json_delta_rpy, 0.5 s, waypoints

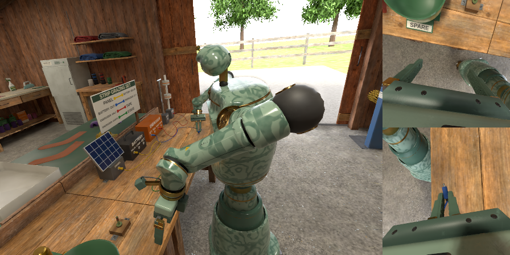R 205 -469 61, 3 49 -87, 100 -9 -2, 11. L 316 456 198, 23 -8 -97, -30 -95 1, 110. Base. Camera 203 870 669, 4 -92 -40, -100 0 -9

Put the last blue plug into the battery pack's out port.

{"right": {"position": {"x": 66.4, "y": 28.3, "z": 46.6}, "rotation": {"roll": -0.1, "pitch": 0.0, "yaw": -19.9}, "grip": 0.00}, "left": {"position": {"x": 0.4, "y": 0.0, "z": -0.3}, "rotation": {"roll": 0.1, "pitch": -0.4, "yaw": -0.1}}, "base": {"forward": -0.4, "left": 0.0, "turn_left": 0.0}}
